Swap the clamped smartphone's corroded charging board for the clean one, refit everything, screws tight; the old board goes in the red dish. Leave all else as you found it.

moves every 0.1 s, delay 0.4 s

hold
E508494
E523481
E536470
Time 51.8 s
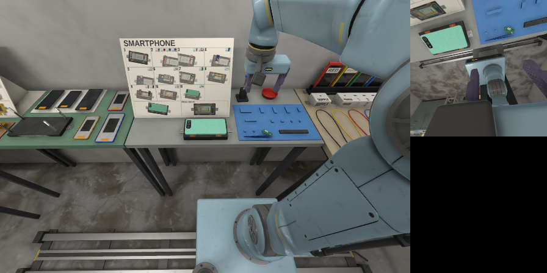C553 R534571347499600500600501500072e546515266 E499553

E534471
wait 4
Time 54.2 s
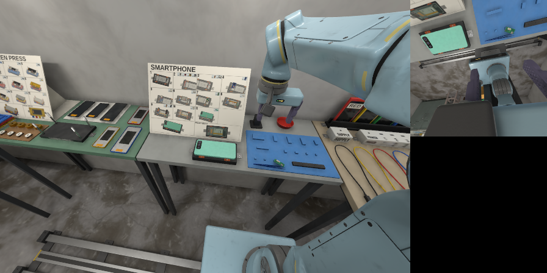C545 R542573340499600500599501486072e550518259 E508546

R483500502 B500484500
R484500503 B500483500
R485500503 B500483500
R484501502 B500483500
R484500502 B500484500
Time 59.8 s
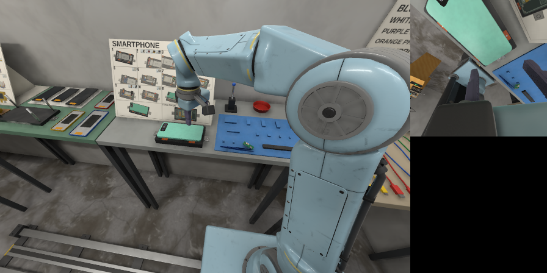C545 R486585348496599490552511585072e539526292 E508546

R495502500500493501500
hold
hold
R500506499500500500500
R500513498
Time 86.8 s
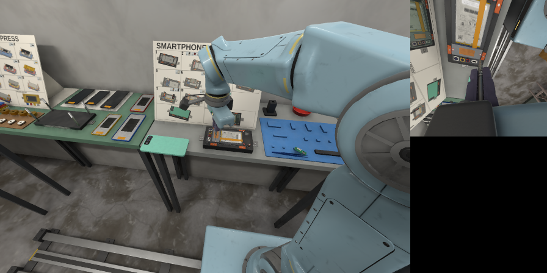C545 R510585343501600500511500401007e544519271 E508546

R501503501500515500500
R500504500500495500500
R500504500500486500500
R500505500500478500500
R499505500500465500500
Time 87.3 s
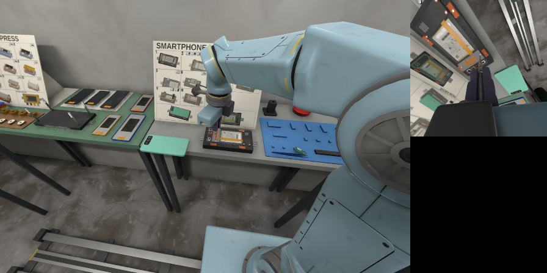C545 R510585343500600499444500417007e544519271 E508546

R498505500500454499500
R498505500499451499500
R498505500499451499500
R499505499499451500500
R499505498500450500500
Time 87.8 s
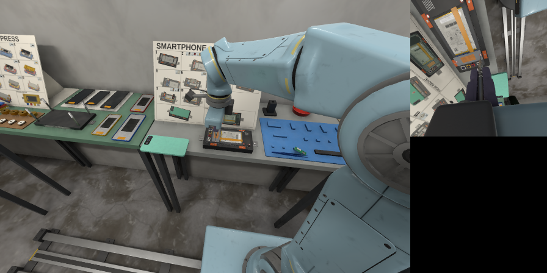C545 R510585343500600501494501400007e544519271 E508546

R499505499499451500500
R499505499499450499500
R499505499499450499500
R499505498500450499500
R500505498500450500500
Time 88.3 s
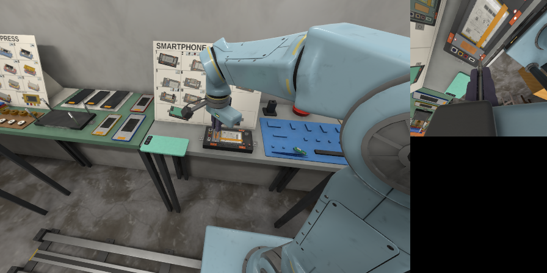C545 R509585343500600501576501435007e545519270 E508546

R500505498499451500500
R501505498499451500500
R501505499499450500500
R502505498500450500500
R501505498500450499500
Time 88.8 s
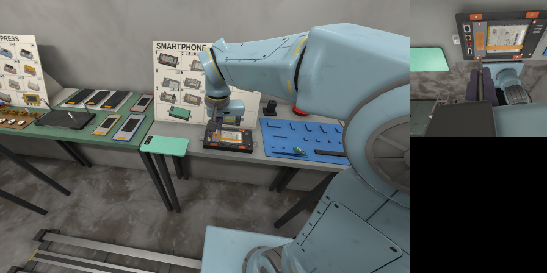C545 R509585342499600501598500522007e545519270 E508546

R501505499499451499500
R502505499499450499500
R502505500499451500500
R502505500499450500500
R502505500499451500500
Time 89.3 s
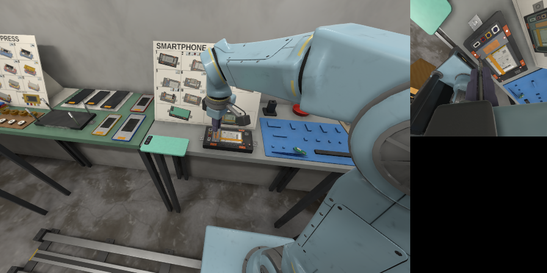C545 R510585341500600501541499591007e545519269 E508546

R502505501499451500500
R501505501499450499500
R501503501499459500500
R501498500500477500500
R500495500
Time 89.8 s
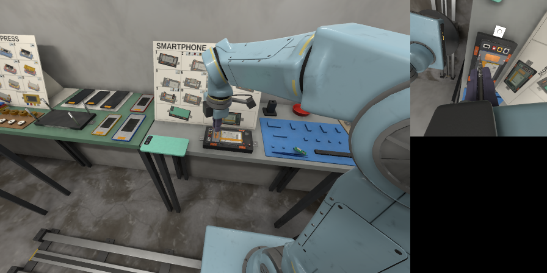C545 R510585341499600500451499587007e546519270 E508546

R500495499
hold
hold
hold
R499501500500520500500
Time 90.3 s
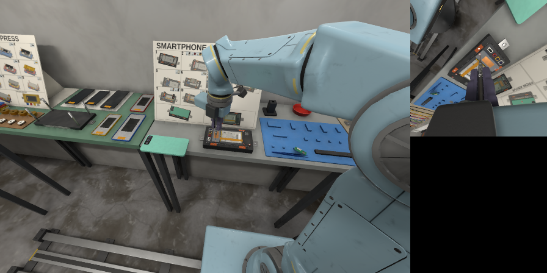C545 R511584341500600500422500563007e546519269 E508546

R499502500500540500500
R499502499500546500500
R499501499500546500500
R499500499501546500500
R499500500501547500500
R498500500500547500500
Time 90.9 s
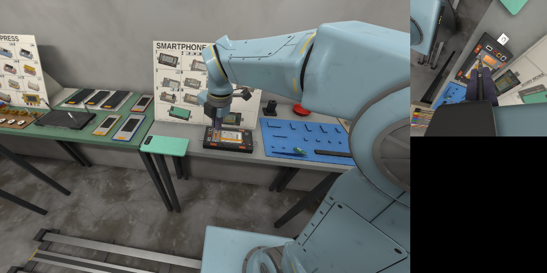C545 R511584341499600500452500588007e546519269 E508546

R498501501500547500500
R499500501500547500500
R499500501500548500500
R499500501500548500500
R499500501500548500500
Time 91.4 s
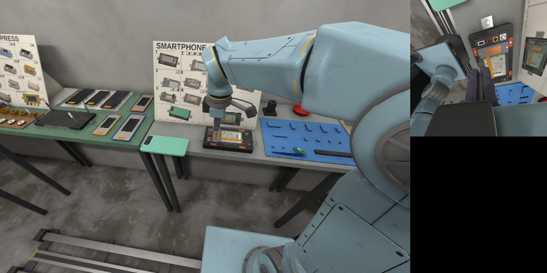C545 R510584341499600500529500596007e546519269 E508546

R499500501500549500500
R499500502500549500500
R500500502500549500500
R500501501500549500500
R500501501500549500500
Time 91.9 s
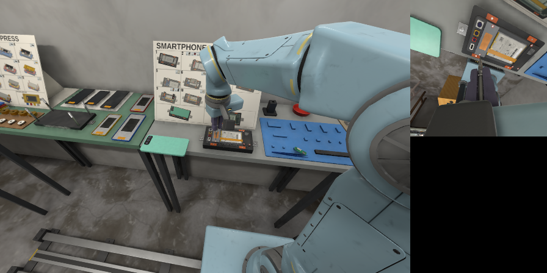C545 R509584342500600501593500536007e545519269 E508546

R501500502500548500500
R501500502500548500500
R501500501500549500500
R501500501500549500500
R502500500501549500500
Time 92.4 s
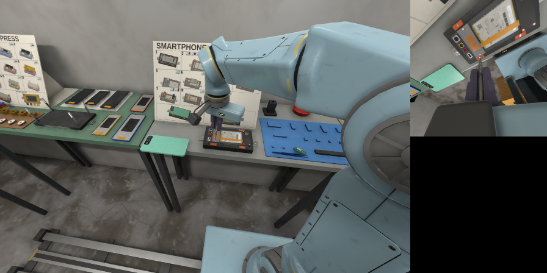C545 R509584342501600501579500438007e545519270 E508546

R502500500501550500500
R501500500500549500500
R501500500500548500500
R501501499501539500500
R501502499501516501500
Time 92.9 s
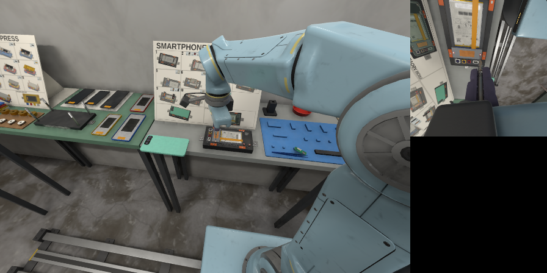C545 R510584343501600500496500400007e544519271 E508546

R501504500500496501500
R500504501500486500500
R499505501500478499500
R499505500500465499500
R499505501499455500500
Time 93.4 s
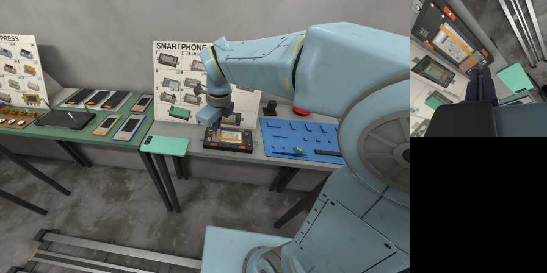C545 R510585343500600500440500420007e544519270 E508546

R499505501499451500500
R498505500499451499500
R498505499500450499500
R499505499500450500500
R499505499499450500500
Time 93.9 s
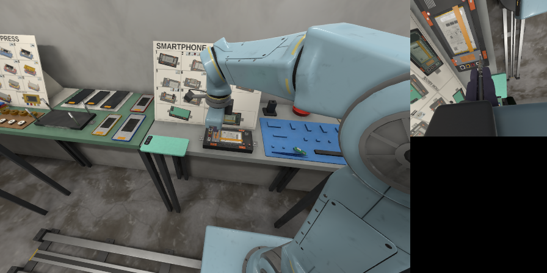C545 R510585343500600500497500400007e544519271 E508546

R499505499499451499500
R499505498500451499500
R500505498500450500500
R500505499499450500500
R500505499499451499500
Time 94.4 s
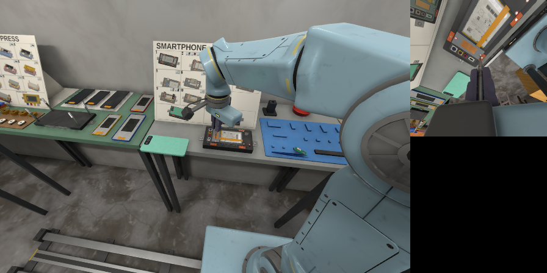C545 R509585343500600501578500438007e545519271 E508546

R501505498500451500500
R501505498500450500500
R501505499499450499500
R501505499499450499500
R502504499499451500500
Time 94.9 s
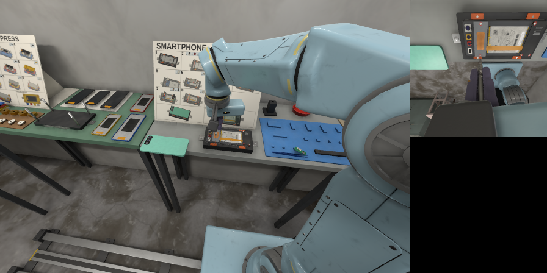C545 R509585342500600501597500526007e545519270 E508546

R502504500499451500500
R502504500499451500500
R502504500500450500500
R502504500500451500500
R502504500500450500500
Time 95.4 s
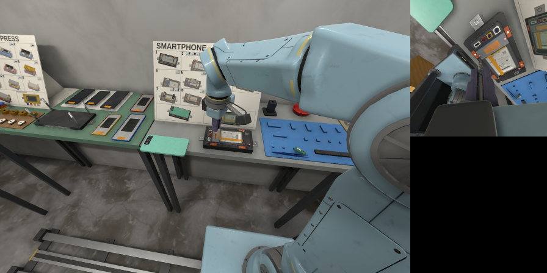C545 R510585341499600501546500589007e546519269 E508546

R502504501499451500500
R501502501499459499500
R501498501499477499500
R501494500
hold
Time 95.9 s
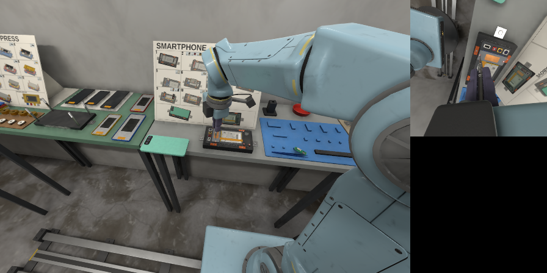C545 R510585341499600500448499585007e546519269 E508546

hold
hold
R499501499500520500500
R499503499500539500500
R498503499501546500500
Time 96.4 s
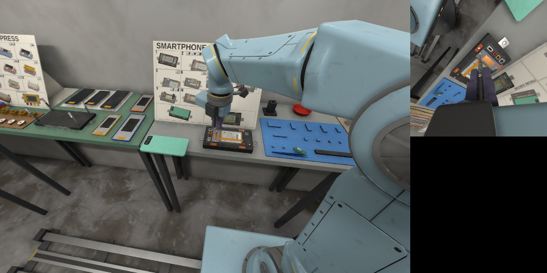C545 R511583341500600499426500567007e546519270 E508546

R498501499501547500500
R499500499501548500500
R499500501500548500500
R498500501500548500500
R499500501500549500500
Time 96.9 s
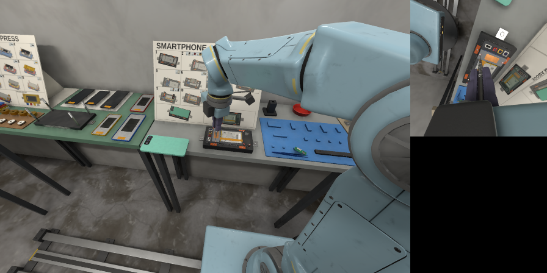C545 R510584341499600500473500596007e546519269 E508546

R499500500500548500500
R498500501500548499500
R498500501500549499500
R499500502500548500500
R500500501501548500500
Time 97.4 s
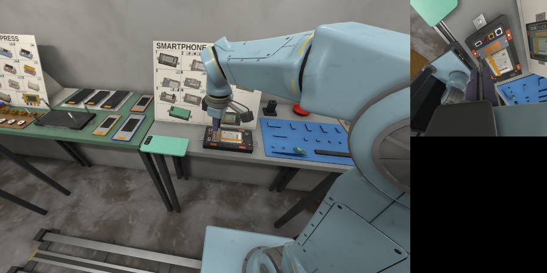C545 R510584341499600500553500585007e546519269 E508546

R500500502500549500500
R500500501500549500500
R500501502500549500500
R500500501501549500500
R501500502500549500500
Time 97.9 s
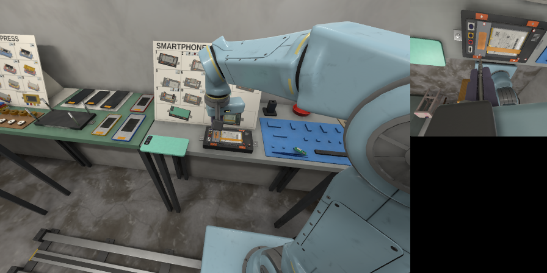C545 R509584342500600501600500500007e545519270 E508546

R501500501500548500500
R501501502500548500500
R501500500501548500500
R502500500501549500500
R502500500501549500500
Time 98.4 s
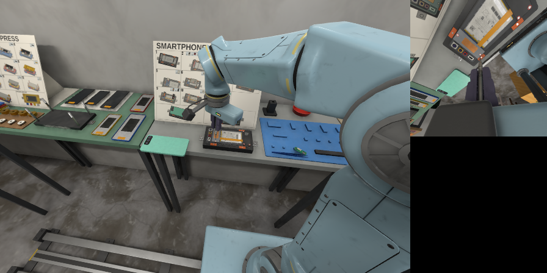C545 R509584343501600500560500420007e545519271 E508546

R502500501500549501500
R502500500500548501500
R501501499500532500500
R500503499500508500500
R500504500500491500500
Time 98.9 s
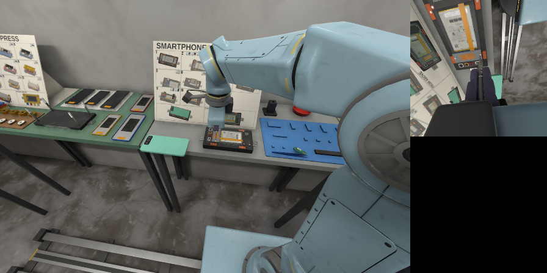C545 R510585343501600500472500404007e544519271 E508546

R500504501500484500500
R499505501500474499500
R498505500500461499500
R499505500500453500500
R498505500499451500500
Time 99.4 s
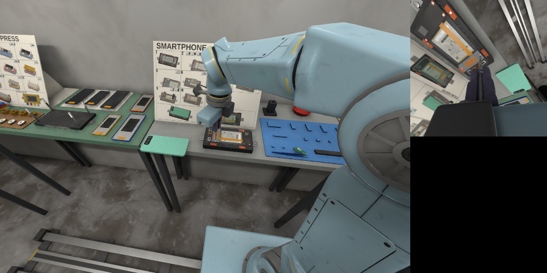C545 R510585343500600500447500415007e544519271 E508546

R499505500499450500500
R499505500499450500500
R499505499500450500500
R498505499500450499500
R499505498500450499500
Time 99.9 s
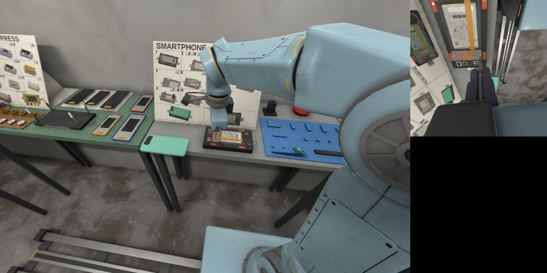C545 R510585343501600500520500402007e544519271 E508546

R500505499499451500500
R500505498499451500500
R500505498499451499500
R500505498500451499500
R501505499499451500500
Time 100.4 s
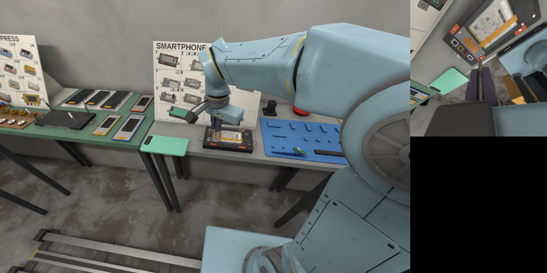C545 R509585342500600501591500459007e545519270 E508546

R501505499499450500500
R502505499499450500500
R502505499500450500500
R502505499500451500500
R501505499500450499500
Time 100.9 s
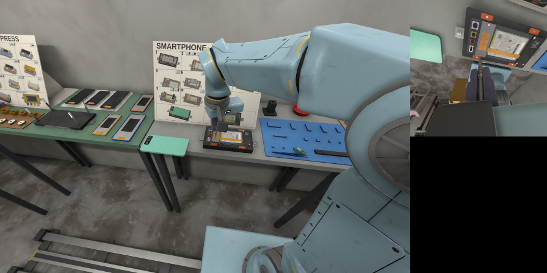C545 R509585342500600501592500539007e545519270 E508546

R501505500499451499500
R502505500499451500500
R502504500499450500500
R502504501499450500500
R502504501499451500500
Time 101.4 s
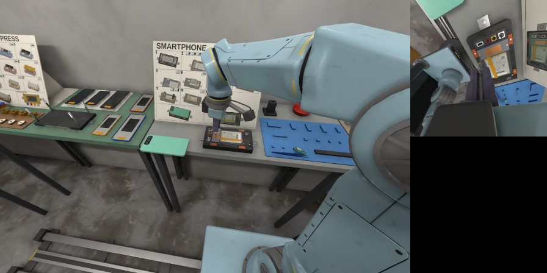C545 R510585341499600501524499597007e546519269 E508546

R501501501499464500500
R501497500499483500500
R500495500
R500496500
hold
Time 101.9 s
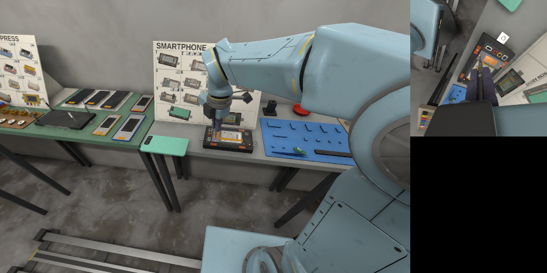C545 R510585341499600500437500577007e546519270 E508546

hold
R500501500500520500500
R500502499501540500500
R499502499501546499500
R498501499501547499500
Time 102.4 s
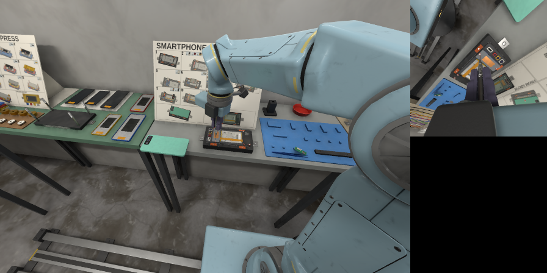C545 R511584341499600499426500567007e546519270 E508546

R498500500500548500500
R498500500500548500500
R499500501500548500500
R499500500501548500500
R499500500501549500500
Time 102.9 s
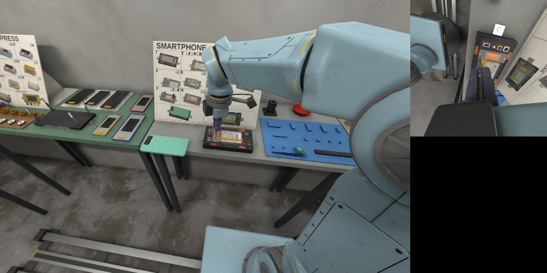C545 R510584341500600500482500598007e546519269 E508546

R498500501500549500500
R499500501500548500500
R499500501500548500500
R499500501500549500500
R500501502500548500500
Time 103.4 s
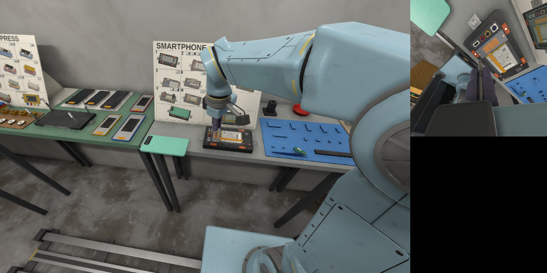C545 R509584341499600501574500567007e546519269 E508546

R500500502500548500500
R500500502500549500500
R500500501500548500500
R501501501500548500500
R501501502500549500500
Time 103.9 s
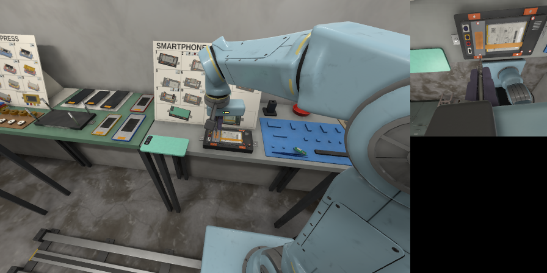C545 R509584342500600501598500481007e545519270 E508546

R501500502500549500500
R501500500501548500500
R502500500501549500500
R502500501500549500500
R502500501500548501500
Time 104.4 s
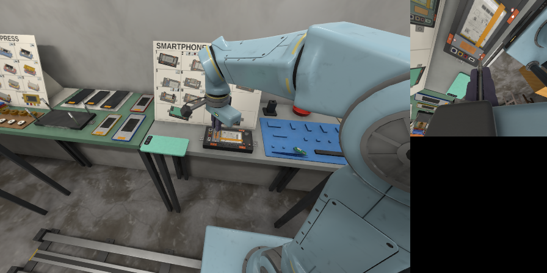C545 R509585343501600500552500415007e545519271 E508546

R501500499501548500500
R501501498501536500500
R501503500500516500500
R501503500
hold
